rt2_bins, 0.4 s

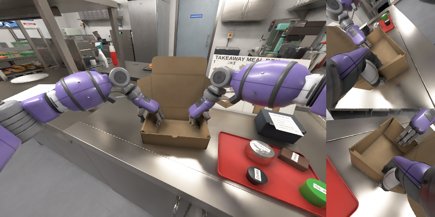R 571 -72 923, 9 -31 -95, -17 93 -32, 4, tips 15 38 123, 20 57 124, 4 57 124, -12 54 119. L 523 151 937, 0 -1 -100, -11 99 -1, 37, tips 15 -23 124, 21 -74 125, 4 -75 125, -13 -72 122. Base. Head 13 36. Camera 188 19 1271, 79 18 -58, 22 -98 0

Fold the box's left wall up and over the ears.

0 128 128 128 128 128 128 255 128 128 128 128 128 128 128 128 128 128 128 128 127 131 125 131 128 128 197 127 123 127 128 131 128 128 131 128 128 129 127 128 128 128 128 128
